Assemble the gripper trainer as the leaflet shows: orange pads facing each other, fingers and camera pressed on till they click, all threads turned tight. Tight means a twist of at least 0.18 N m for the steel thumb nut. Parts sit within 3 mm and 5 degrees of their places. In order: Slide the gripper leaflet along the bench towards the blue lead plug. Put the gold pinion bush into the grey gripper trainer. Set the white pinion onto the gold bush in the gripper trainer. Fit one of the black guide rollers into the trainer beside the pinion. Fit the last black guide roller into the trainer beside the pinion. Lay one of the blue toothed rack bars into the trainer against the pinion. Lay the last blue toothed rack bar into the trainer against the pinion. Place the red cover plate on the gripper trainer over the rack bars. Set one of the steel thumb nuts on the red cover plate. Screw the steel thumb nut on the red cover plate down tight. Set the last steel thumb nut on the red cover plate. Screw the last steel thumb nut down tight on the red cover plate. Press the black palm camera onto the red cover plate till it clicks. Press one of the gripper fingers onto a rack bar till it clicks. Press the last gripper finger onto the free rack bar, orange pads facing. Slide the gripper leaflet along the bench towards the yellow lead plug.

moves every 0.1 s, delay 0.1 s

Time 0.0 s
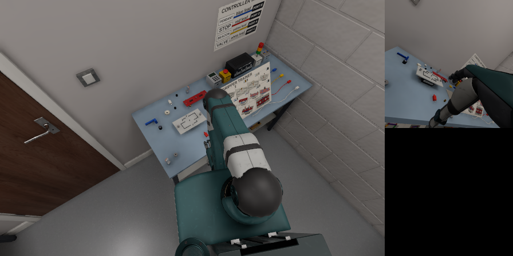C561 R522728338488588546489453588096t515488623i521606624m504606625e524632351

hold
Rm500498500
Ri498500500m500481499
Ri496500500m500456485
Ri495500500m501444462
Rm502457456
Ri498500500m502481468
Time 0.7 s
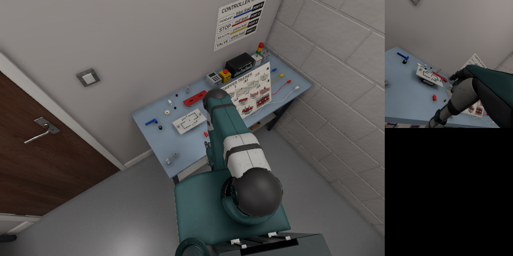C561 R522728338488588546489453588077t515488623i517605624m505554601e524632351

hold
Rm501499493
Rt500501500i499499500m500500495
R500493510498500498500t500511501i499489501
R501483526496499494500t500514501
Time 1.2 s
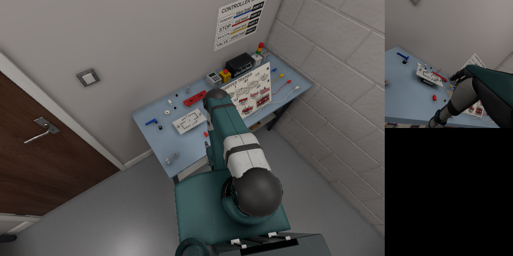C561 R522728339489588545489454588070t515489623i515604624m506544575e524632351

R503476538494499491500t500515501i500485501
R504473544493498490500t500513500i500487500
R505472546493498489500t500513500i500487500
R506473546493497489500t500513500i500489500
R508475547493497490500t500512500i500488500
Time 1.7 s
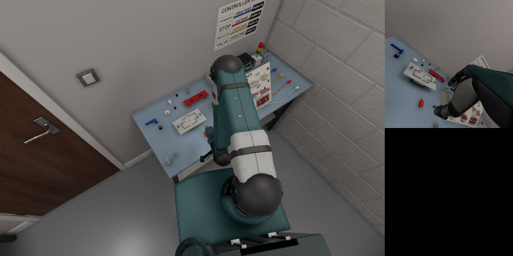C561 R524715361503594535478467592037t515511624i515582625m506544574e527597353

R509477548493497490500t500510500i500489500
R510478548493496490500t500508500i500495500
R510479548494495490500t500502500i500496500
R511482549494495490500t500502500i500498500
R512484549494495491500t500505499i501491499m500500499
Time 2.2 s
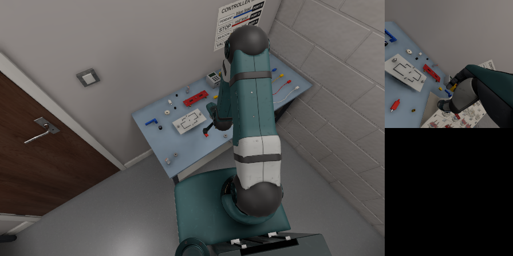C561 R530703387519595524466483593020t515522624i515571625m506544574e533570343

R514486549494495491500t500501500i500498500m500499500
R515488549494494491500i500501500m500500501
R515490550494494491500m500500501
R515493550494494492500
R516498550494493492500
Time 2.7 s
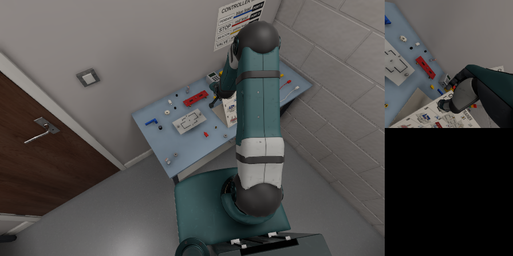C561 R539696414533593515455501589018t515524624i515569625m506543575e537567341

R517502549494493492500
R516506544495493493500
R513510537496494494500
R509508524497496496500
R504503510
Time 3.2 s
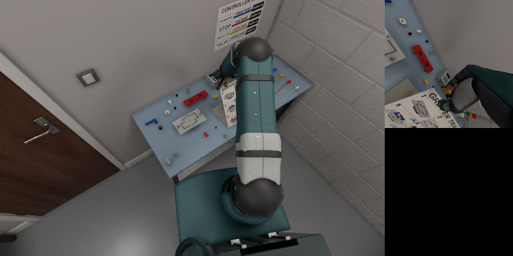C561 R548699437544589510446517582018t515523624i515570625m506543575e541581348

hold
hold
R500502499t500502500i500499500
R502510497t500506500i500495500
R504517494500501500500
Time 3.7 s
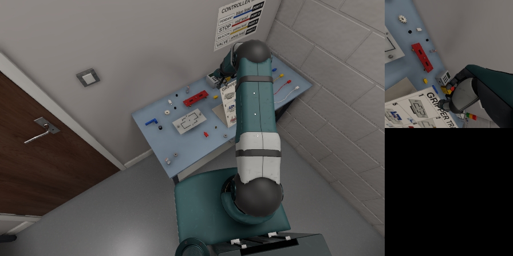C561 R548700438544589510445518582017t515524624i515569625m506543575e541583349

R504518493t500505500i500495500
R504516494t500505500i500495500
R503513496500501500500t500504500i500495500
R502508497t500504500i500495500
Rt500504500i500495500
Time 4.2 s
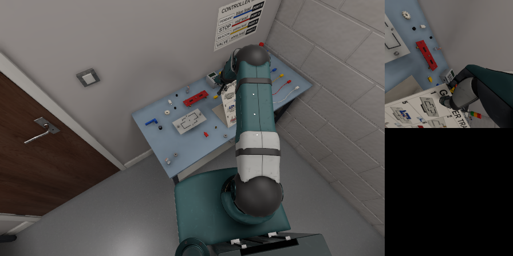C561 R550709435544589509447518583005t515532624i516562626m506543575e542588351

Rt500505500i501495500
R500500500t500505500i501495500
Rt500505500i501494500
Rt499505500i500495500
Rt500503499i500496499m500500499
